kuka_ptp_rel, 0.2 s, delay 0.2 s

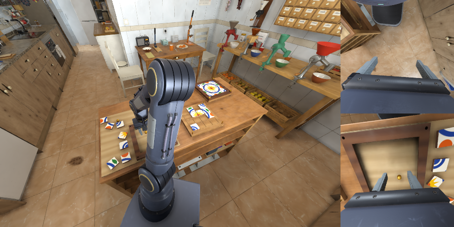R joints 25 -5 -26 126 -22 46 19, 207 -440 81, -1 0 -100, 82 57 -1, 56. L joints -22 10 -1 83 -19 94 21, 405 184 323, 0 0 -100, 0 100 0, 110. Torso joints 513. Base. Head -79 47. Camera -13 -79 666, 13 -67 -73, -98 -20 0

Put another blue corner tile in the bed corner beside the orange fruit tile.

R: PTP_REL {A1 -4.71, A2 5.80, A3 4.58, A4 -2.38, A5 -0.76, A6 -0.36, A7 10.36}
